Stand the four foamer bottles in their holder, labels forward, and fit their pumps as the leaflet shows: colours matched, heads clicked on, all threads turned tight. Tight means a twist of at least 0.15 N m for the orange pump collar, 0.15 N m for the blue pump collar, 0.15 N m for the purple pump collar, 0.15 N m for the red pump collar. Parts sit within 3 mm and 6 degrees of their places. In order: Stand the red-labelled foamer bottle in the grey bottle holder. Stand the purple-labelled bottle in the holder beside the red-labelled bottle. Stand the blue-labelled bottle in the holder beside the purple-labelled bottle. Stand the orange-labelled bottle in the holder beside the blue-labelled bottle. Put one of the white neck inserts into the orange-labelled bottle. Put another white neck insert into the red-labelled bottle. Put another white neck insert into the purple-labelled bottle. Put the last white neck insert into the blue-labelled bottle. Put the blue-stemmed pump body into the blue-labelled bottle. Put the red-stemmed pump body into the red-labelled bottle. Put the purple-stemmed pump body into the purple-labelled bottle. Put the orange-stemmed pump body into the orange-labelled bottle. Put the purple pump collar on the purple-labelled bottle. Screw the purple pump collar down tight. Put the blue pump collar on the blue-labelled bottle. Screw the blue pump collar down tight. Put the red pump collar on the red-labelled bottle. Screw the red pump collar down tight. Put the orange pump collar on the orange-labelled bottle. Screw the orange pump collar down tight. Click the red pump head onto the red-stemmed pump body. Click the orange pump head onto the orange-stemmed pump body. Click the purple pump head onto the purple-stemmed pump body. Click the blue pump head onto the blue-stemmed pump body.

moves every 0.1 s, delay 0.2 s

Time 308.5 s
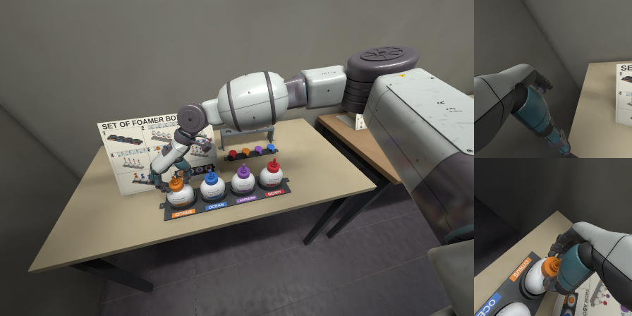C544 R444613337498600500409499458044t522525653i534589655m509590654e576531343 L359544314499600500584500446119t521514652i530370654m506370654e337505193 E486544

Rt501513498i499495499m500497499
Rt501519496i499491498m500494498
Rt501517497
Rt501517497i499490498m499491498
hold
hold
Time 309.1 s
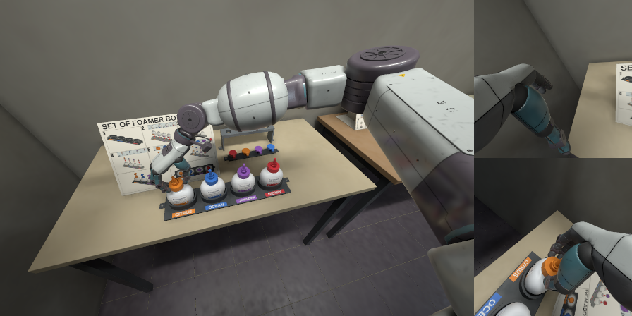C544 R444613337498600500409499458041t521527653i534588654m509589654e576531343 L359544314499600500584500446119t521514652i530370654m506370654e337505193 E486544

hold
R500501500500502500500t502521495i499490498m500491497
R500501500500506499500t502523495i499488498m500490497
R501502499500515499500e502476497
R500502499500523500500
R500503499501526500500
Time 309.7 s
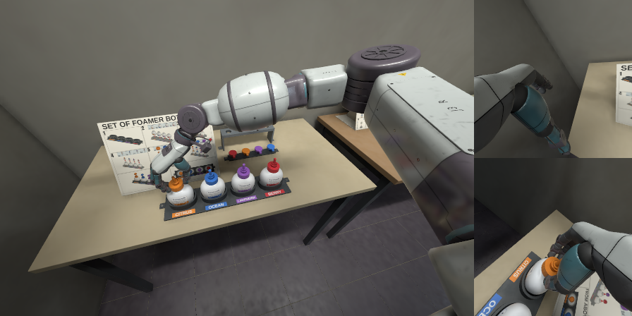C544 R444613337499600500408499462040t521527653i534587654m509588654e576530343 L359544314499600500584500446119t521514652i530370654m506370654e337505193 E486544

R500503499500525500500
R500503499500524500500e492471495
R500503499500523500500e500497499
R500503499501526499500e509525504 Le500501499
R500503500501531500500t504523494i498489497e514550507
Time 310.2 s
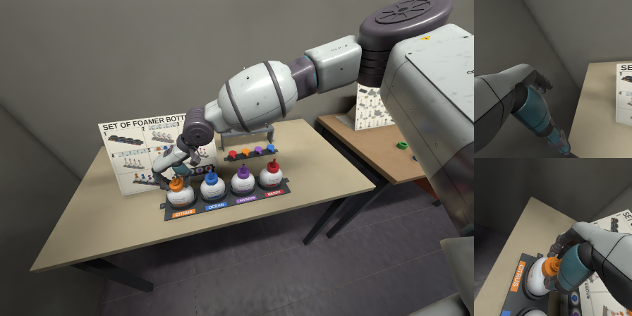C544 R444613337499600500400499502040t520527653i534587655m509588654e574513341 L359544314499600500584500446119t521514652i530370654m506370654e337506194 E486544

R500503500501535500500e508561507
R499503501501540500500
R499502501501545500500
R499503500501548499500
R498502500501549499500e455512507
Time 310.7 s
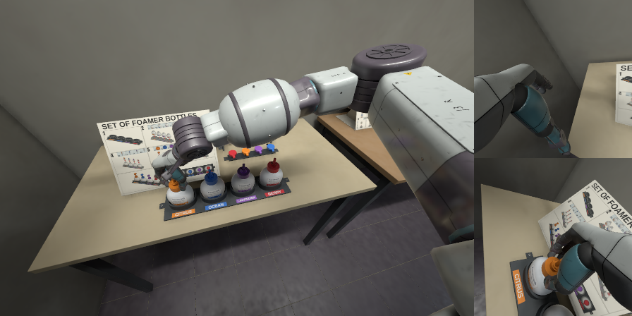C544 R444613336500600499416500554040t521527653i534587654m509588654e577532343 L359543314499600500584501446119t521514652i530370654m506370654e337505193 E486544

R499502500501549499500
R499502500501549498500e443500503
R499502501500549498500e442500500
R499502501500549498500e442492497
R500503500500548498500e446484495
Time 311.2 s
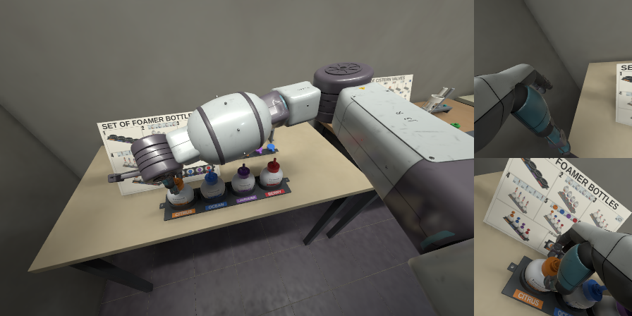C544 R444613336498600499484501599040t521527653i534587654m509588654e557538346 L359544314499600500584500446119t521514652i530370654m506370654e337505193 E486544

R500502500500545497500e448468492
R500502501500536497500e459474492
R500502501500525498500t504520496i499490498m500491498e474483494
R501501500500513499500t502508499i499496499m500496499
R501501501500505499500t500499500i500501500m500499500
